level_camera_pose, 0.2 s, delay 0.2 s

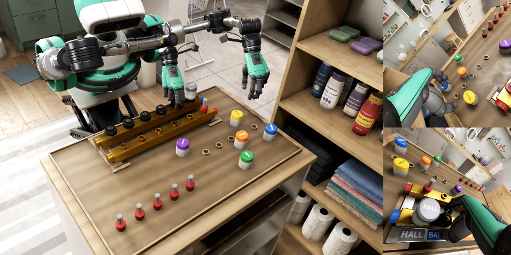R -9 767 1020, 0 100 0, 28 0 -96, 47, tips 15 16 125, 24 78 126, 6 78 126, -10 40 65, -22 40 57. L 246 684 990, -1 100 0, -30 0 95, 47, tips 15 -16 124, 24 -78 125, 6 -78 125, -10 -40 66, -21 -39 59. Base. Camera 1707, 4 66 75, 100 -6 0
R498692505500600500528500404047t500500500i500500500m500500500r500500500l500500500 L562671498499600500470500595047t500500500i500500500m500500500r500500500l500500500 B500500500

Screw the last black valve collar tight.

R497691505500600500588500452047i500501500r500500501l501500502 L562671498499600500470500595048m500499500
